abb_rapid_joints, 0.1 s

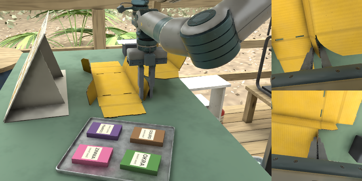R joints 63 24 -76 99 67 -96 50, 571 -80 87, -2 0 -100, 36 -93 0, 2. L joints 54 40 -77 110 61 -89 -2, 517 190 21, 0 0 -100, -93 -36 0, 22. Torso joints 788. Base. Camera 440 1044 434, 12 -90 -42, -99 -14 1
T_ROB_R: MoveAbsJ [63.1,24.3,-76.0,99.3,67.1,-96.4,49.6], vmax, fine, tool0;
T_ROB_R: g_MoveTo 2.2;
T_ROB_L: MoveAbsJ [54.1,39.7,-77.0,110.1,60.7,-89.1,-1.6], vmax, fine, tool0;
T_ROB_L: g_MoveTo 21.8;
Set_torso [787.6];
Set_base [0.0,0.0,0.0];

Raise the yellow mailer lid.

T_ROB_R: MoveAbsJ [63.7,23.0,-76.0,96.6,68.1,-97.2,49.1], vmax, fine, tool0;
T_ROB_R: g_MoveTo 0.2;
T_ROB_L: MoveAbsJ [53.7,39.5,-77.2,109.1,60.4,-88.4,-2.2], vmax, fine, tool0;
T_ROB_L: g_MoveTo 8.6;
